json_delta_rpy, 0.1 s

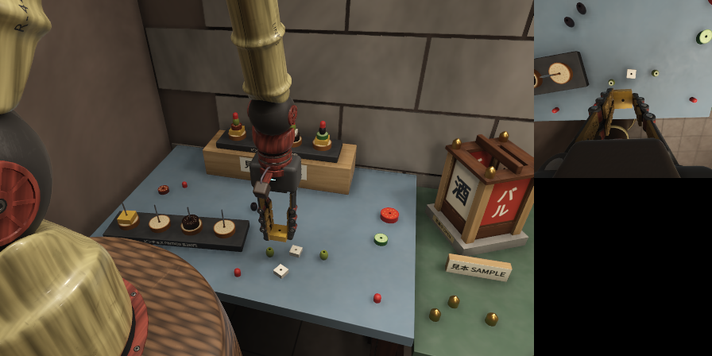R 501 -54 109, 1 -1 -100, 8 -100 1, 35. Base. Camera -76 -282 685, 75 32 -58, 36 -93 -5

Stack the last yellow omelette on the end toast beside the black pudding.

{"arm": {"position": {"x": 5.3, "y": 23.4, "z": 4.8}, "rotation": {"roll": -0.1, "pitch": 0.0, "yaw": 0.8}, "grip": 0.22}}
